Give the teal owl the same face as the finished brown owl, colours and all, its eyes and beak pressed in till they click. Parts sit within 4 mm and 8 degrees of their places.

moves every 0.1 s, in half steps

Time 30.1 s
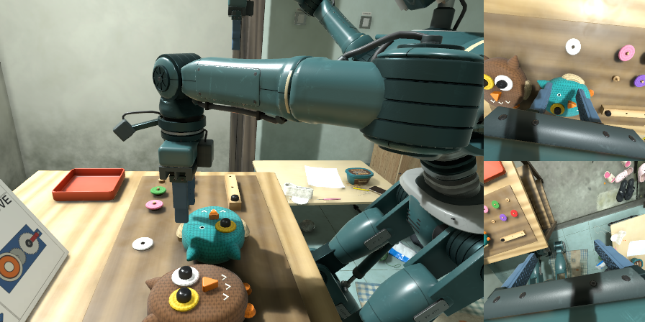C522 R496511493500600500498500600110e556472533 L476570365501600500503500600047e536512321

L406532505501484502500
L433534504499484502500
L461534502499484502500
L484522500
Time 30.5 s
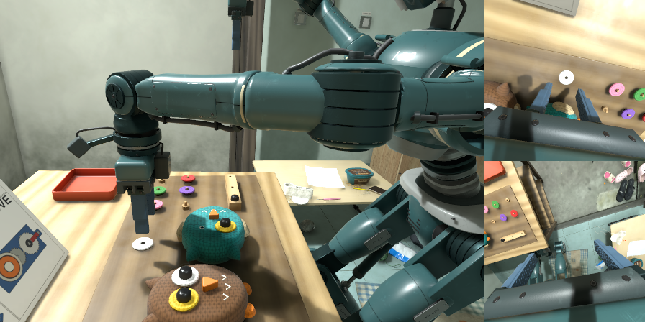C522 R496511493500600500498500600110e556472533 L461577366501600500490500600047e528516333

L494508500501496502500
hold
L500500500500500500500
hold
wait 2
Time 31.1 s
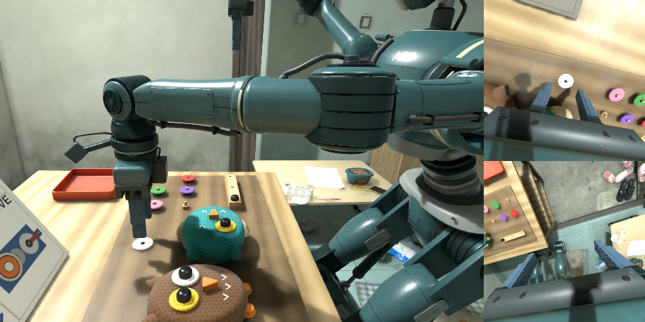C522 R496511493500600500498500600110e556472533 L460578366500600500489500599047e527517334

L498516501
L499532502
L499540502
L499538502
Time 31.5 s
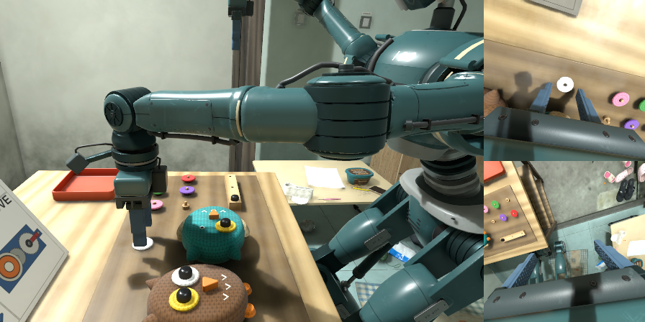C522 R496511493500600500498500600110e556472533 L460583367500600500489500599047e527520335

L498530501
L498518501
L500508500
hold
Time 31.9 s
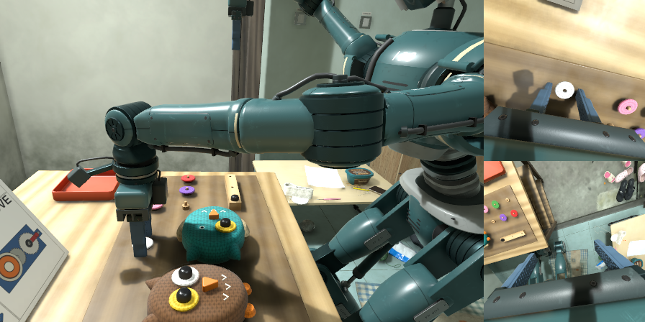C522 R496511493500600500498500600110e556472533 L459588367500600500489500599047e527522335

L500500500500500500460
L500500500500500500460
L500500500500500500460
L500500500500500500464
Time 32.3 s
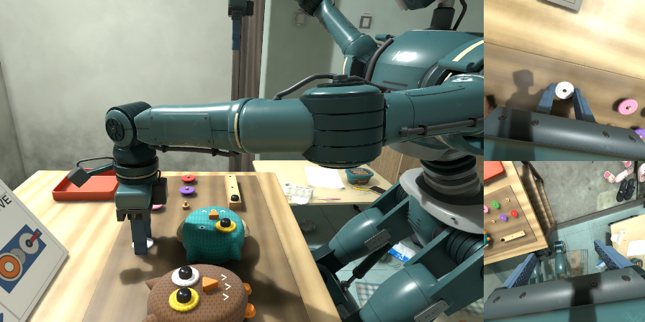C522 R496511493500600500498500600110e556472533 L459588367500600500489500599034e527522335

hold
hold
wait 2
L500484500500498500500
L502464499500494500500
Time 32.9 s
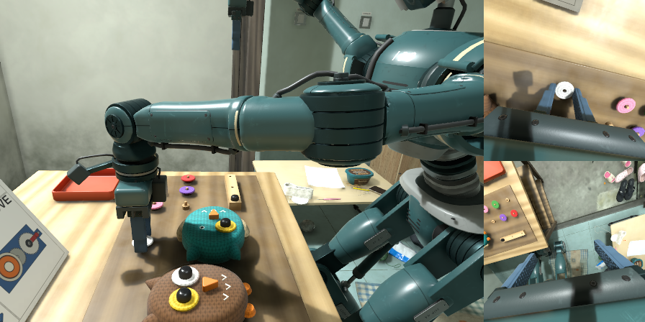C522 R496511493500600500498500600110e556472533 L459585367500600500488500599033e527521335

L508442498500490500500
L520430497500486500500
L545432492500484500500
L571444487499484498500e540466440
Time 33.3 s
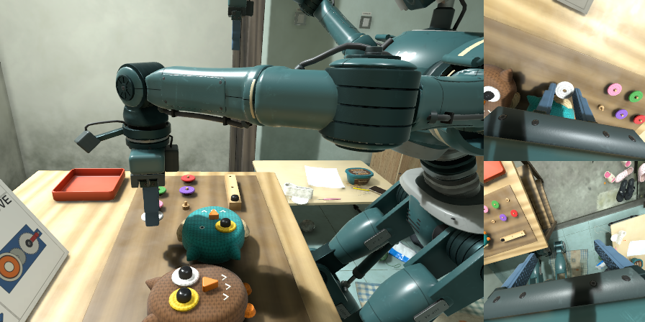C522 R496511493501600500498500600110e556472533 L467571366499600500477500597033e530515329

L581458485499484498500e546470438
L579468487499484498500e545480444
L561478490501484498500e537488459
L542486493501486498500
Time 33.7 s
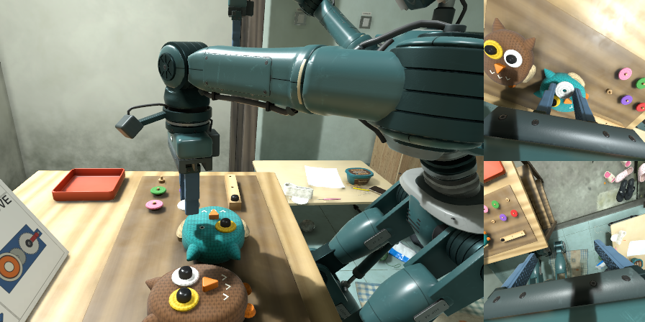C522 R496511493500600500498500600110e556472533 L480565363500600500467500594033e540510317

L522494496499492498500
hold
L500500500
hold
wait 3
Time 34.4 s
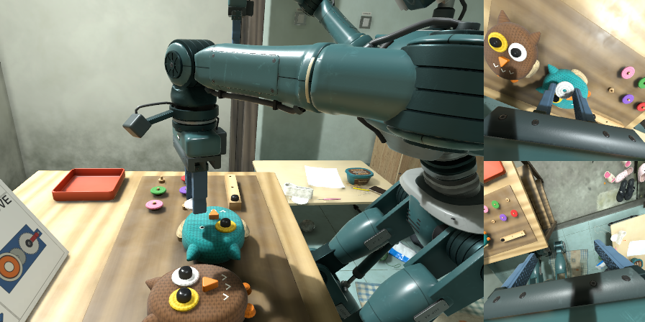C522 R496511493500600500498500600110e556472533 L483565363500600500464500593033e541509316

L507518502
L514536505
L514546505
L509546504
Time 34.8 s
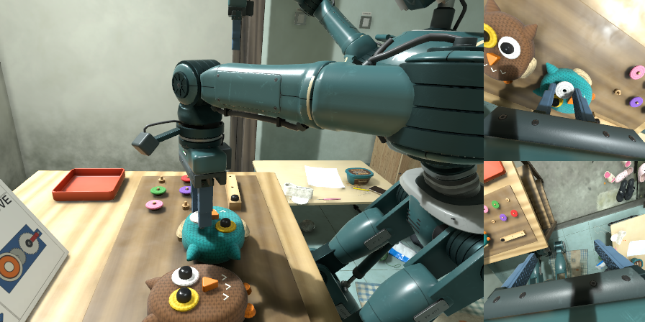C522 R496511493500600500498500600110e556472533 L486572364500600500464500593033e542512315

L504532501
L500518500
hold
L500502500500500500510
